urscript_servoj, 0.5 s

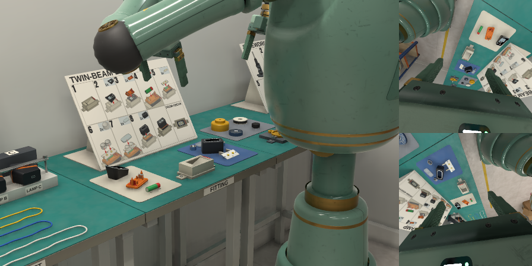R joints 43 54 -46 124 109 -104 9, 370 -189 320, 7 35 -93, -99 17 -1, 100. L joints 43 54 -46 124 109 -103 10, 369 190 321, 7 -35 -93, 98 18 0, 100. Torso joints 505. Base. Camera -591 1109 605, 64 -70 -31, -74 -68 0
servoj([0.7492, 0.9380, -0.8048, 2.1618, 1.9002, -1.8128, 0.1657]) # right
rq_move(23) # right
servoj([0.7524, 0.9476, -0.8085, 2.1689, 1.9003, -1.8056, 0.1751]) # left
rq_move(23) # left
set_torso([0.505])
set_base([0.000, 0.000, 0.0000])

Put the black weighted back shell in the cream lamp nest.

servoj([0.8043, 0.9759, -0.8515, 2.1955, 1.8986, -1.7664, 0.1710]) # right
servoj([0.8092, 0.9812, -0.8563, 2.2001, 1.8978, -1.7614, 0.1819]) # left
set_torso([0.451])
set_base([0.000, 0.000, 0.0003])
